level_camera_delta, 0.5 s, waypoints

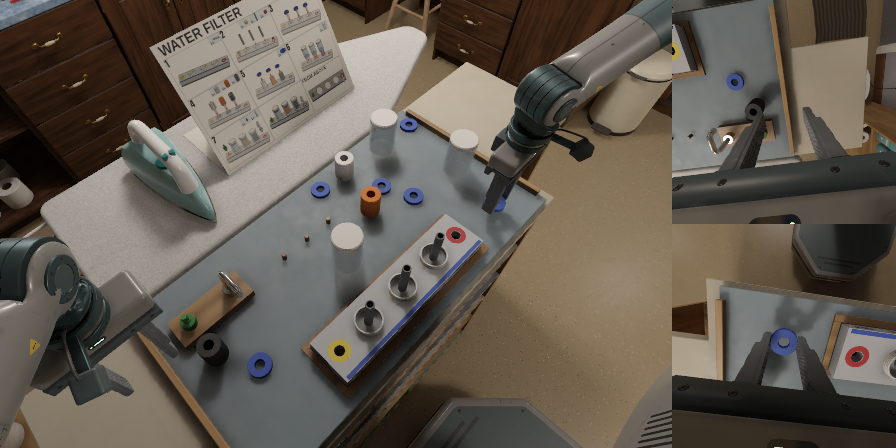R 300 683 503, 0 100 0, -72 0 -70, 39. L -272 560 148, 0 100 0, -71 0 -70, 58. Base. Camera 738, -3 83 55, 100 3 0

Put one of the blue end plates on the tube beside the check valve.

R372400386500500500494 L499501499500500500500 B500500500
